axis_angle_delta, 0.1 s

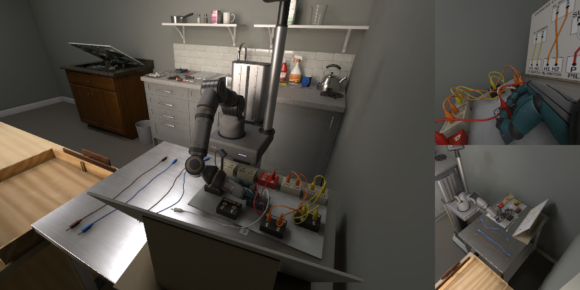R 484 285 148, -65 64 -41, 70 72 0, 2, tips 15 28 91, 16 47 91, 5 37 53. Base. Camera 1020 419 621, -77 -41 -49, -47 88 1

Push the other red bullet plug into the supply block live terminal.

position: 0.0 0.0 -0.1; gripper: 0.0; thumb: 0.1 1.5 -0.8; index: 0.2 -1.3 -1.0; middle: 0.0 0.0 0.0
base: 0.0 0.0 0.0
